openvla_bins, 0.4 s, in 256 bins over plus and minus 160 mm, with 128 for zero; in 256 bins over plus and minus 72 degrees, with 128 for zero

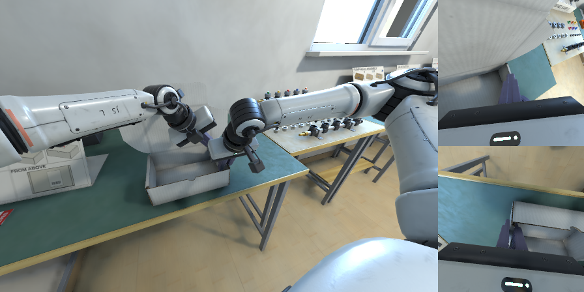R 14 74 513, -16 50 85, -94 19 -29, 9. L -16 2 526, 42 39 82, 85 -49 -20, 0. Base. Head -32 33. Camera 384, 0 -84 -55

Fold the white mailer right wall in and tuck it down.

127 134 131 128 128 128 15 128 145 139 128 128 128 1 128 128 128 128 128
